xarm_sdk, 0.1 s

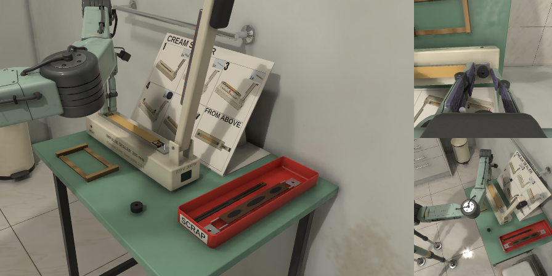R 784 -71 99, 0 0 -100, 43 90 0, 35. Base. Camera 11 -690 477, 83 33 -44, 39 -92 5
arm.set_servo_cartesian([784.2, -70.9, 99.3, 180.0, -0.1, 154.5])
arm.set_gripper_position(250)
base.move(0.0, 0.0, 0.0)

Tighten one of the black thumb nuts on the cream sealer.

arm.set_servo_cartesian([784.2, -71.2, 99.1, 180.0, 0.0, 182.1])
base.move(-0.1, 0.0, 0.0)
